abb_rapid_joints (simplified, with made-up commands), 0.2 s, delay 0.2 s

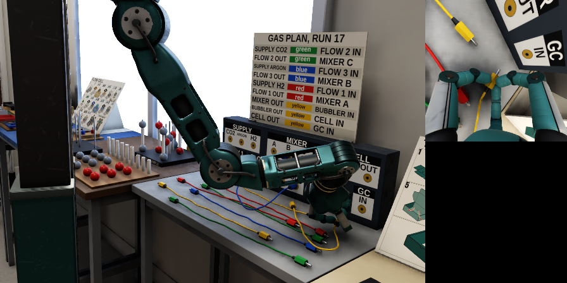R joints 20 25 78 39 -110 19, 585 -47 31, 61 23 -76, 66 -67 33, 11, tips 0 -19 137, 8 4 134, -12 7 137. Torso joints 725. Base. Camera -50 -882 456, 31 93 -22, 95 -31 3
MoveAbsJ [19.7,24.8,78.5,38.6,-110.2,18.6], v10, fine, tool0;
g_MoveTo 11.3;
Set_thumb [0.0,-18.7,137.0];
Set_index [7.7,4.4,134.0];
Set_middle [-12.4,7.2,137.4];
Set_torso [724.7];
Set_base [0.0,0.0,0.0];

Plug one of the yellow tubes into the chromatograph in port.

MoveAbsJ [18.2,23.2,89.2,41.1,-110.4,29.4], v300, fine, tool0;
g_MoveTo 0.0;
Set_thumb [0.0,-14.8,134.8];
Set_index [8.0,4.2,134.1];
Set_middle [-7.2,4.1,134.0];
Set_base [0.1,0.0,0.0];
